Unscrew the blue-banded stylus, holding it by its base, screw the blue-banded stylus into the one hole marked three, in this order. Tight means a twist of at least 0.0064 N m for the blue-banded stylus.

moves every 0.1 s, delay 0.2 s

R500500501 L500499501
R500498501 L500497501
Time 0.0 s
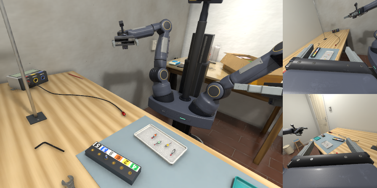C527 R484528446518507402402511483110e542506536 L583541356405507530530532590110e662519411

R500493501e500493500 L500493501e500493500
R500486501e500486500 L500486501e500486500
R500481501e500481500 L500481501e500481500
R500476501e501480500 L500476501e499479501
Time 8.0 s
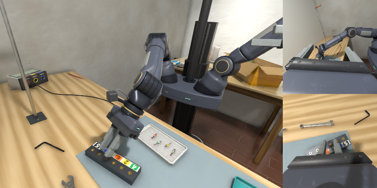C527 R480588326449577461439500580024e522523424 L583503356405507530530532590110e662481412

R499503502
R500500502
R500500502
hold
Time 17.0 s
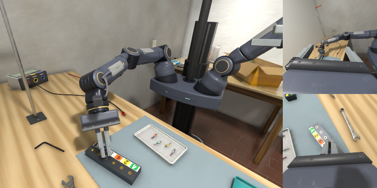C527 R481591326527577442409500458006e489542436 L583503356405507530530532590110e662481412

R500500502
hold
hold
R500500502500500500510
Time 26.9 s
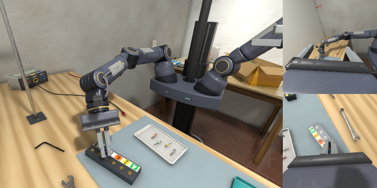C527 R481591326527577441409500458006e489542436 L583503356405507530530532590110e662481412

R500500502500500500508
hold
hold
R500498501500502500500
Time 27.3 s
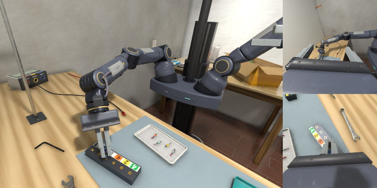C527 R481591326527577442409500458014e489542435 L583503356405507530530532590110e662481412

R500498501500511500500
R500499501500521500500
R499499502500527500500e493469511
R499499501500531500500
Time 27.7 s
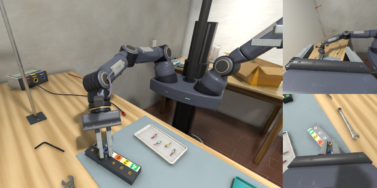C527 R481591326520577439405500469014e487540437 L583503356405507530530532590110e662481412

R499499501500535500500
R499499502499536499500
R499498502499536499500e547474482
R498499502500538500500
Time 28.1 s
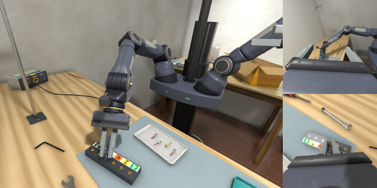C527 R481592326489577437401500516014e489525439 L583503356405507530530532590110e662481412

R498498501500542500500
R499498501500540500500
R500498502500534500500
R500499503500527500500
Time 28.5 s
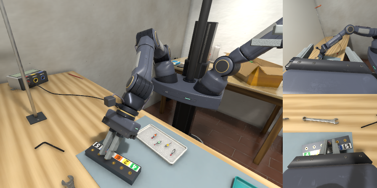C527 R480591326457577452426501568014e510519429 L583503356405507530530532590110e662481412

R501500503500516500500
R501500503500505500496
hold
hold
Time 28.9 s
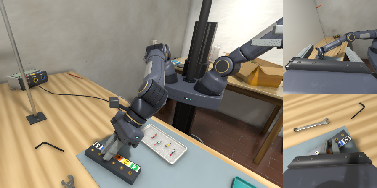C527 R480591327444577469452501588014e521533422 L583503356405507530530532590110e662481412

R500500501500500500497
R500500501500500500497
hold
R500499502500500500497
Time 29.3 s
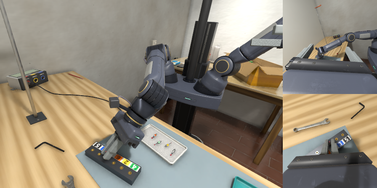C527 R480591326444577469452500588007e522533422 L583503356405507530530532590110e662481412

hold
R500499502500498500500
R500499501500489500506
R500499501500478500500
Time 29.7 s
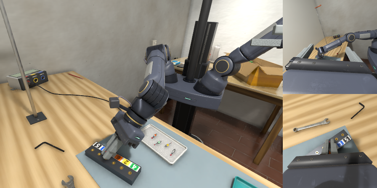C527 R480591326444577468451500587006e521533422 L583503356405507530530532590110e662481412

R500499501500470500500
R500500501500467500500
R501500502500465500500
R501500502501464500500
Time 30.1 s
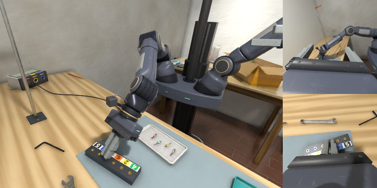C527 R480591326458576451424500565006e513521428 L583503356405507530530532590110e662481412

R501500502501464500500
R501500501500463500500
R501499501500463501500
R501499501500464501500
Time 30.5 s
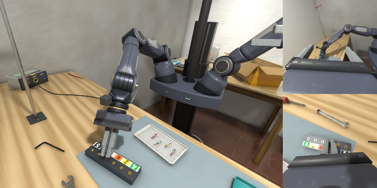C527 R481591326490577437401500517006e494521437 L583503356405507530530532590110e662481412

R501499501499468500500
R500499501499474500500
R500499501499485500500
R500500501
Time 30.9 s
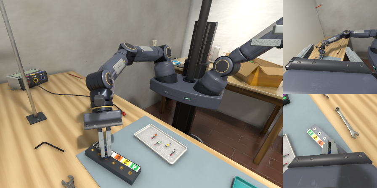C527 R481591326522577440406500466006e485538439 L583503356405507530530532590110e662481412

hold
R500500502500500500500
hold
R500500502500500500510
R500500502500500500508
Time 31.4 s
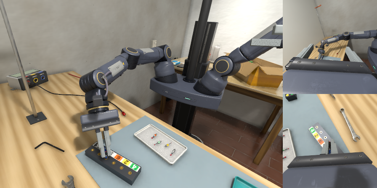C527 R481591326527576441409500458006e489542436 L583503356405507530530532590110e662481412

hold
hold
hold
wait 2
R500498501
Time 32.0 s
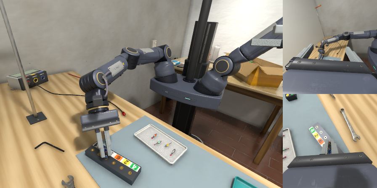C527 R481591326527576441409500458015e489542436 L583503356405507530530532590110e662481412

R500498501500502500500
R500498501500511500500
R499499501500521500500e485475514
R499499502500527500500
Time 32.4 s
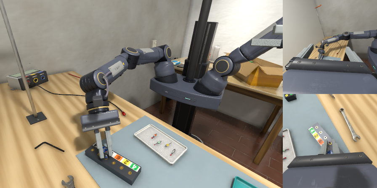C527 R481591326525577441408500461014e489542436 L583503356405507530530532590110e662481412

R499499502500532500500
R499499502500534500500
R499499502500536500500
R499499501500537500500
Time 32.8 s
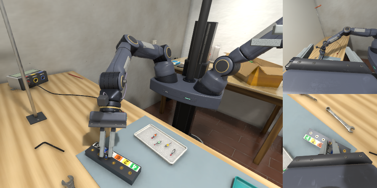C527 R481591326498577436400500502014e486528440 L583503356405507530530532590110e662481412

R498498501500538500500
R498498501499542500500
R499498502499541500500
R500498502500534500500
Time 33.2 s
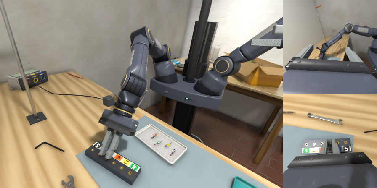C527 R480591326460577449421500562014e509519430 L583503356405507530530532590110e662481412

R500499502500526500500
R501500503500515500500
R501500503500506500496
hold
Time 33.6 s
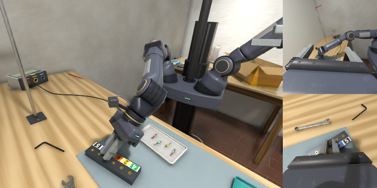C527 R480591326444577468451500587014e521532422 L583503356405507530530532590110e662481412

hold
hold
hold
R500499502500499500497
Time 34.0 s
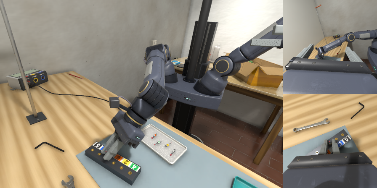C527 R480591326444577469452500588010e521533422 L583503356405507530530532590110e662481412

hold
R500499502500500500497
hold
hold
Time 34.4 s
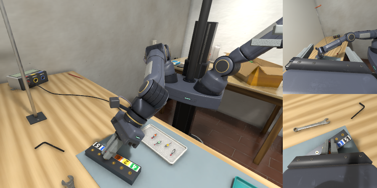C527 R480591326444577469452500588006e521533422 L583503356405507530530532590110e662481412

R499499502500498500506
R499499501500489500500
R499499501500479500500e482465512
R500499501500470500500
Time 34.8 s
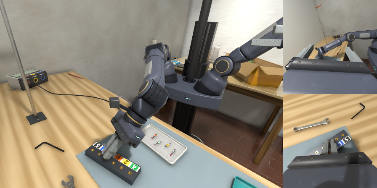C527 R480591326446577465446500584006e519529423 L583503356405507530530532590110e662481412

R500500501500466500500
R500500501500464500500
R501500502500464500500
R501500502500464500500
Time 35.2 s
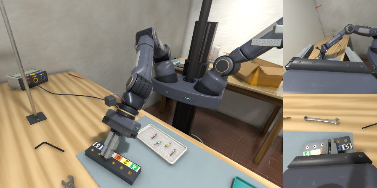C527 R481591326469577443412500548006e504517432 L583503356405507530530532590110e662481412

R501500501500464501500
R501499501500463501500
R501499501500464501500
R501499501499468500500
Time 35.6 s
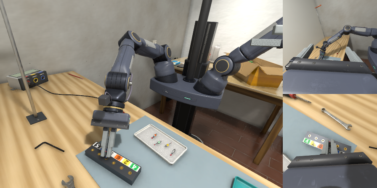C527 R481591326498577436400500503006e489524439 L583503356405507530530532590110e662481412

R500499501499473500500
R500499502499485500500
hold
hold
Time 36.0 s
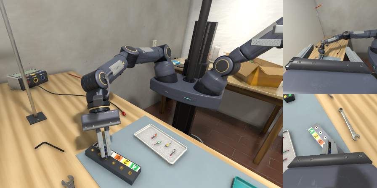C527 R481591326527576441409500458006e489542436 L583503356405507530530532590110e662481412

R500500502500500500510
R500500502500500500508
hold
hold
R500499501
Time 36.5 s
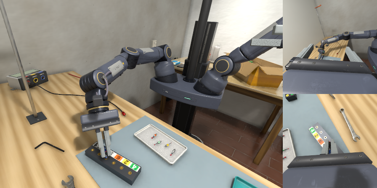C527 R481591326527576441409500458007e488542436 L583503356405507530530532590110e662481412

hold
R500498501500501500500
R500499501500511500500
R500499501500521500500
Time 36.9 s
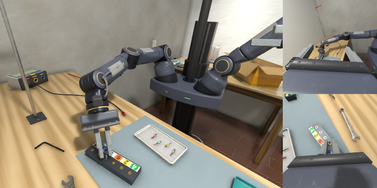C527 R481591326526576441409500459014e489542436 L583503356405507530530532590110e662481412

R499499502500527500500e494468509
R499499502500532500500
R499499502500535500500
R499499502500535499500
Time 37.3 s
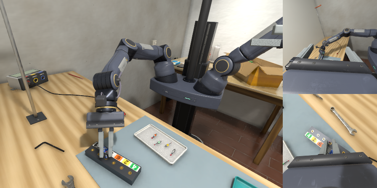C527 R481592326502577436400500497014e487528440 L583503356405507530530532590110e662481412

R499499502500535499500
R498499502500538500500
R498498501500542501500
R499498501500540500500
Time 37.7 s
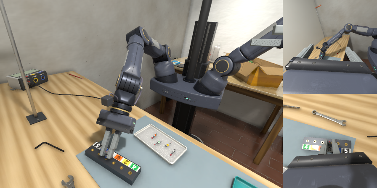C527 R480592326473577442409500542014e499518435 L583503356405507530530532590110e662481412

R500498502500534500500
R500499503500527500500
R501499503500515500500
R500500503500505501496
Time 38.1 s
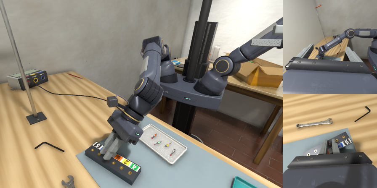C527 R480591326447577464444500583014e517526425 L583503356405507530530532590110e662481412

hold
R500500502500500500500
hold
R500499502500500500497
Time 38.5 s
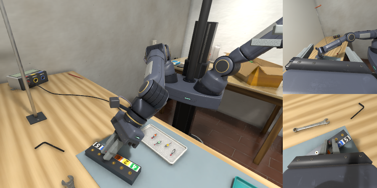C527 R480591327443576469452500588013e521533422 L583503356405507530530532590110e662481412

hold
R500499502500500500497
hold
R500499502500498500500
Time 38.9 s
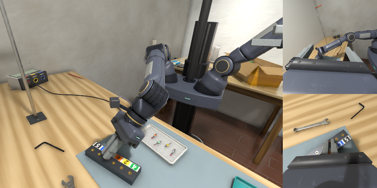C527 R480591326443576469452500588006e521533422 L583503356405507530530532590110e662481412

R500499501500489500506
R500499501500479500500
R500500501500471499500
R500500501501466500500e466476519
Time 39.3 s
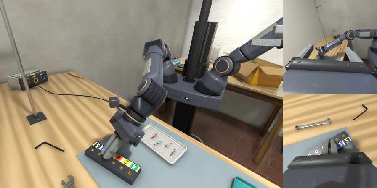C527 R480591326447576462442500581006e519529423 L583503356405507530530532590110e662481412

R501500502501464500500
R501500502500464500500
R501500502500464500500
R501500501500465501500
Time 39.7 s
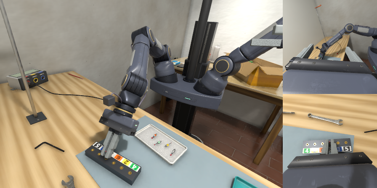C527 R481591326477576440407500536006e499518435 L583503356405507530530532590110e662481412

R501499501500465501500
R501499501500464500500
R501499501500468500500
R500499501499474500500
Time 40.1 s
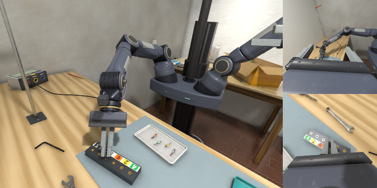C527 R481591326506577436401500489006e486528440 L583503356405507530530532590110e662481412

R500499501499484500500
R500500501
hold
hold
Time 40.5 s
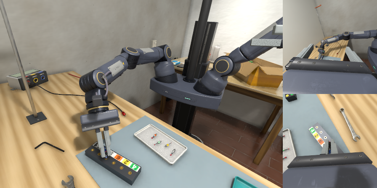C527 R481591326528576442409500458006e489542436 L583503356405507530530532590110e662481412

hold
R500500502
R500500502500500500510
R500500502500500500508
hold
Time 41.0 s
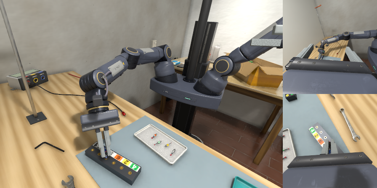C527 R481591326527576441409500458006e489542436 L583503356405507530530532590110e662481412

hold
R500498501500505500500
R500498501500515500500
R499498501500523500500
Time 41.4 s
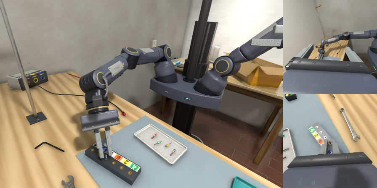C527 R481591326525576441408500461014e488541436 L583503356405507530530532590110e662481412

R499499501500529500500e500465508
R499500501500534500500
R499499502500536500500
R499499502500536500500
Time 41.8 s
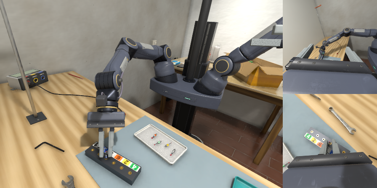C527 R481591326503577436400500495014e485532440 L583503356405507530530532590110e662481412

R498498502500536500500
R498499502500540500500
R498498501500542500500
R500498501499537500500
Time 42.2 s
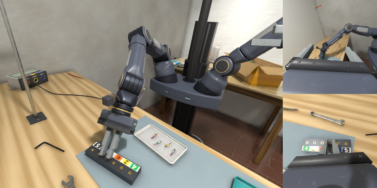C527 R480591326465577446416500555014e506518431 L583503356405507530530532590110e662481412

R500499502500531500500
R500500503500522500500
R501500503500512500500
R500499503500503501496
